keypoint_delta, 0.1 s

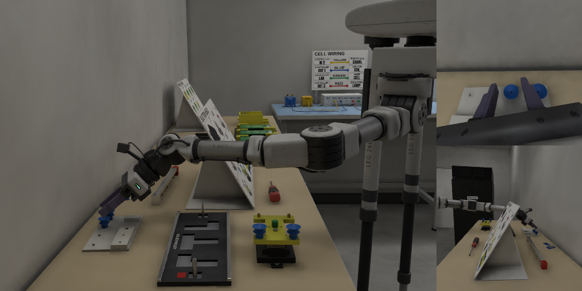R -289 379 1040, -77 62 -15, -19 0 98, 42. Base. Camera 436, 0 21 98, 100 2 0

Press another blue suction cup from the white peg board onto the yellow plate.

R500515500499500504501500496 B500500500
